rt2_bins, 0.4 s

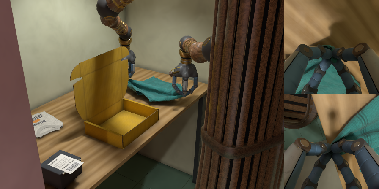R 416 -59 80, 0 0 -100, 85 -53 0, 7, tips 0 -14 175, 13 -1 173, 0 13 173, -13 -1 173. L 780 132 83, 3 2 -100, 88 47 4, 9, tips 0 15 174, 12 1 173, 0 -13 173, -12 0 173. Base. Camera -875 864 829, 80 -41 -43, -46 -89 -1

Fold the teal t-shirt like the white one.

0 130 135 120 128 128 128 255 128 128 128 128 128 128 128 128 128 128 128 128 135 136 120 130 126 128 255 128 128 128 128 128 128 128 128 128 128 128 128 128 128 128
